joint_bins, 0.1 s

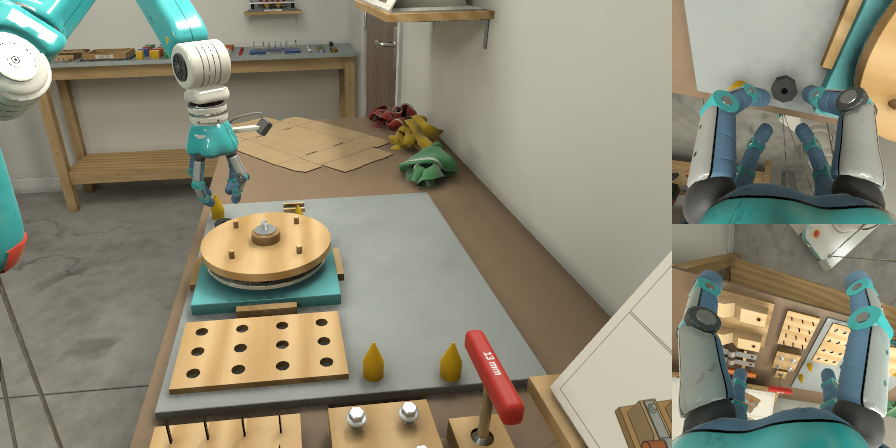R joints 116 50 -76 96 121 -97 -17, 404 -110 321, 0 0 -100, 0 100 0, 126, tips 0 -73 123, 72 0 123, 0 72 123, -72 0 123. L joints 31 130 -58 139 -79 49 23, 221 472 82, 1 0 -100, 100 -3 1, 43, tips 0 31 123, 26 0 122, 0 -26 123, -26 0 123. Torso joints 442. Base. Camera 732 -188 425, -37 82 -45, 92 40 -2

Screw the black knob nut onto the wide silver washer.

128 128 128 128 128 128 128 255 128 128 128 128 128 128 128 128 128 128 128 128 127 126 128 128 125 127 130 70 128 128 128 129 128 128 128 127 128 127 128 128 128 128 128 128
